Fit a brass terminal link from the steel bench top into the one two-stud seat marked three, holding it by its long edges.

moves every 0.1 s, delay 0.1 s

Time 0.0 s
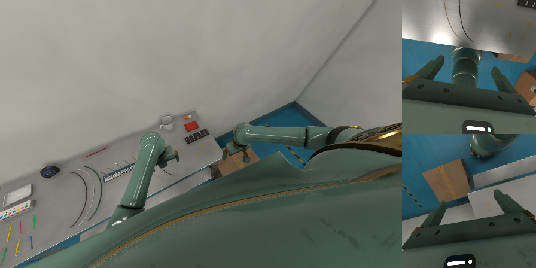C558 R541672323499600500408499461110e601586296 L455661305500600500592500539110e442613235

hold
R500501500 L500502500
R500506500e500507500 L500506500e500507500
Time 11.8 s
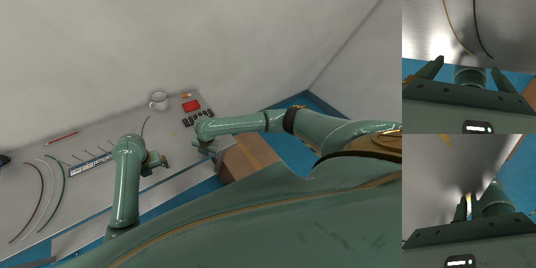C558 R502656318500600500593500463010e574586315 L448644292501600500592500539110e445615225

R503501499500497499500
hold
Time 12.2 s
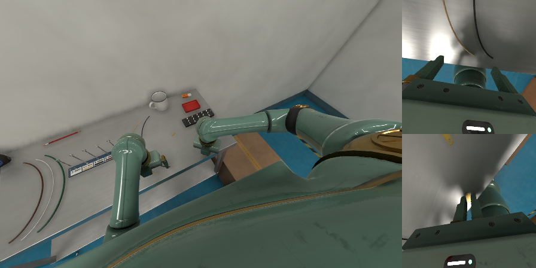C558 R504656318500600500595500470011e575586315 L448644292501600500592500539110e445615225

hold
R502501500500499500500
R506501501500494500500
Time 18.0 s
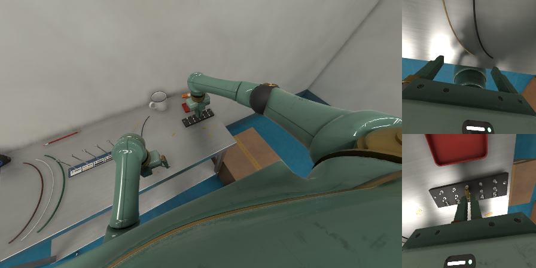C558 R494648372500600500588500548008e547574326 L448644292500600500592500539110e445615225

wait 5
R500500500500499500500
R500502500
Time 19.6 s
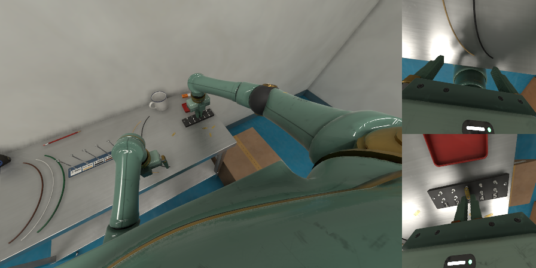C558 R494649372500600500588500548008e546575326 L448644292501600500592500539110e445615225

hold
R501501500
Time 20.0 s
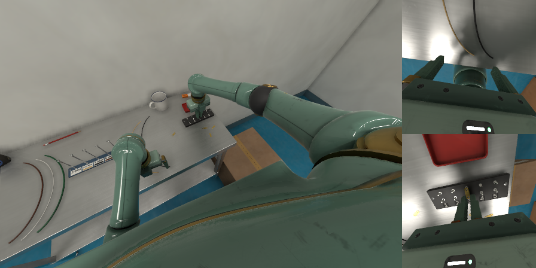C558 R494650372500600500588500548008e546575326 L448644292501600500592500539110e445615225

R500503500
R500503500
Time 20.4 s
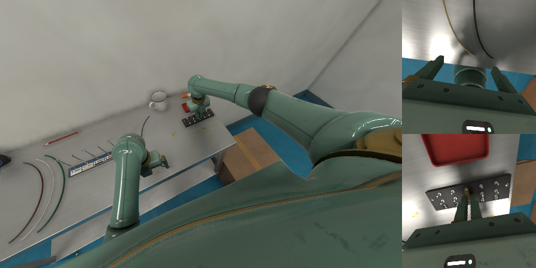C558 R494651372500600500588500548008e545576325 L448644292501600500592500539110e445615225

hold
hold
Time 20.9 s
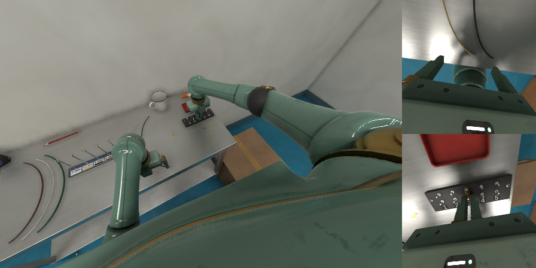C558 R494652372500600500588500548008e545576325 L448644292501600500592500539110e445615225

hold
hold
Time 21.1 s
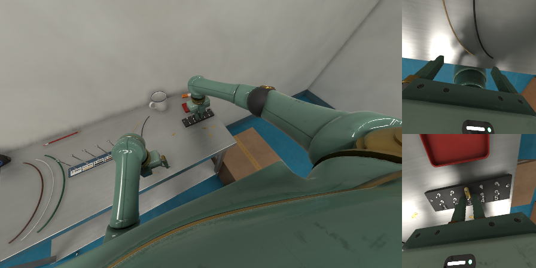C558 R494652372500600500587500548016e545576325 L448644292501600500592500539110e445615225

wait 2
R500494499
R501486498
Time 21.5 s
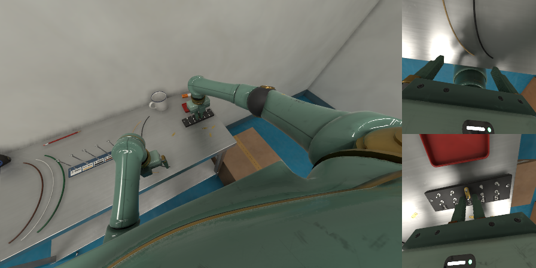C558 R494652372500600500587500548016e545576325 L447644292501600500592500539110e445615225

R503472495
R505461491
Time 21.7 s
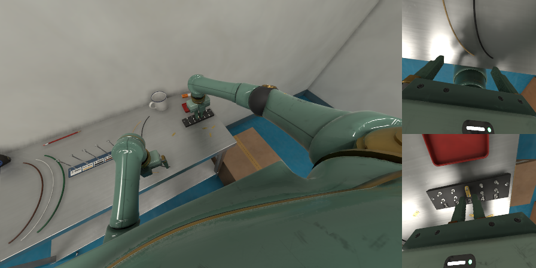C558 R494649372500600500588500548016e547575326 L448644292501600500592500539110e445615225

R508464487
R509474484
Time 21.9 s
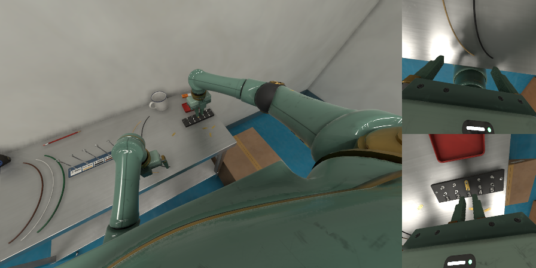C558 R495641370500600500587500548016e552573327 L448644292501600500592500539110e445615225

R507484486
R505491491
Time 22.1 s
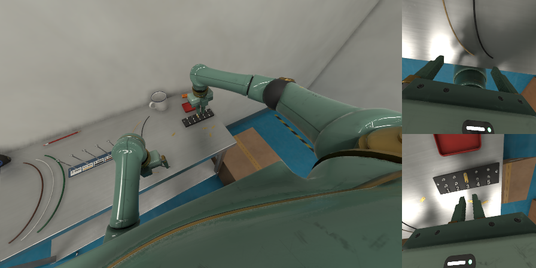C558 R497636367500600501588500548016e558571328 L448644292501600500592500539110e445615225

R503496495
hold
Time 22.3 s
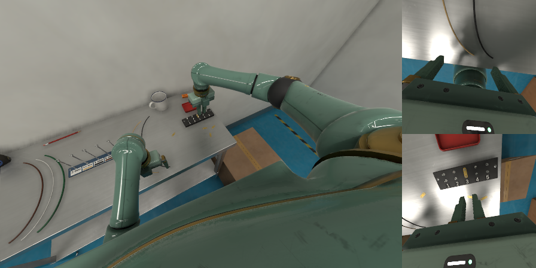C558 R498634365500600500587500548016e560570328 L447644292501600500592500539110e445615225

hold
hold
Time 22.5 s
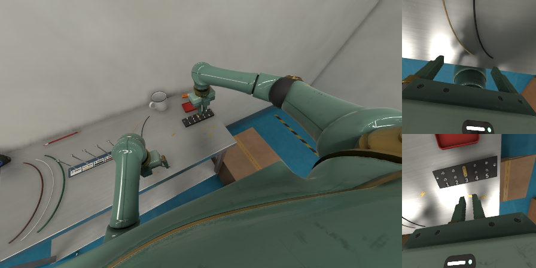C558 R498633364500600500588500548016e561570328 L448644292501600500592500539110e445615225

hold
hold
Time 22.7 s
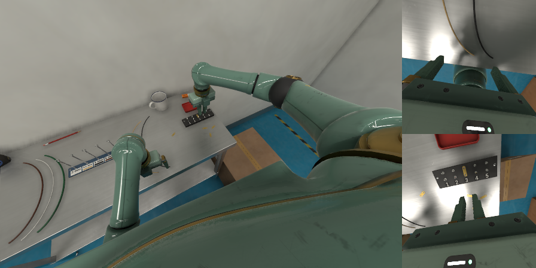C558 R498633364500600500588500548016e560570328 L448644292501600500592500539110e445615225

hold
hold
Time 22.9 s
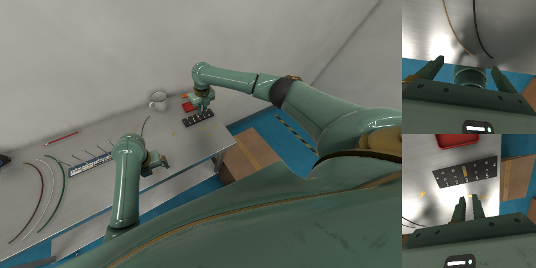C558 R498633364501600500588500548016e560570328 L448644292501600500592500539110e445615225

hold
hold
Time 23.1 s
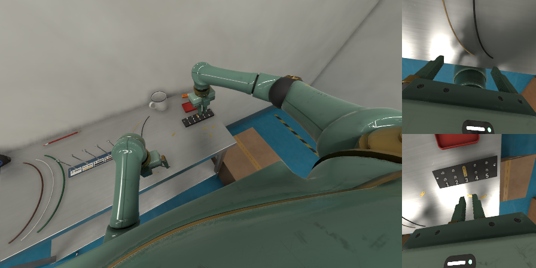C558 R498633364501600500587500548016e560570328 L448644292501600500592500539110e445615225

done
